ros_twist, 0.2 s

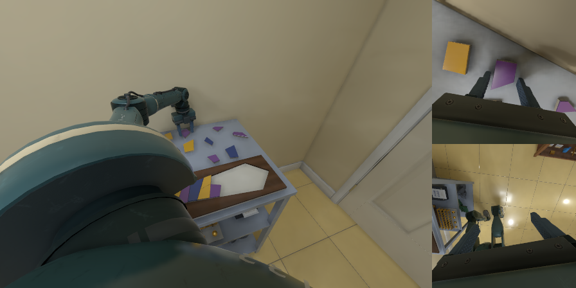R 320 -266 296, 0 0 -100, 0 -100 0, 110. L 375 696 20, 0 0 -100, 99 -13 0, 56. Base. Head 52 40. Camera 82 67 502, 48 60 -64, 78 -62 0

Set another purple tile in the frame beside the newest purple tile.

right_twist: {linear: {x: 0.000, y: 0.000, z: 0.000}, angular: {x: 0.00, y: 0.00, z: 0.00}}
right_gripper: {position: 0.110}
left_twist: {linear: {x: 0.000, y: 0.000, z: 0.000}, angular: {x: 0.02, y: 0.03, z: 0.00}}
left_gripper: {position: 0.032}
cmd_vel: {linear: {x: 0.000, y: 0.000}, angular: {z: 0.00}}
head: {pan: 0.00, tilt: 0.00}
